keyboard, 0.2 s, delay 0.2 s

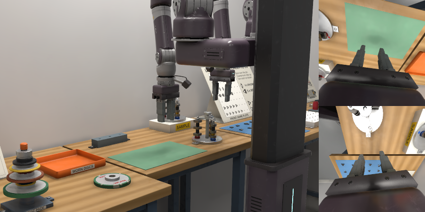R 263 282 1788, -2 100 0, -83 -1 56, 44. L 25 316 1543, 0 100 1, -71 0 -71, 39. Base. Camera 446, 0 17 98, 100 0 0

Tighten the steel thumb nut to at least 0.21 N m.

R> d2 w2
